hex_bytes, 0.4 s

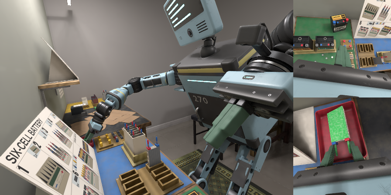R -386 386 734, -54 79 -30, -48 1 88, 43. L 98 125 208, -70 70 -15, -21 0 98, 0. Base. Camera 408, -2 22 98, 100 10 0

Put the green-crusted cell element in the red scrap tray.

8008008007FD80080185B800800800800800800FED800800800
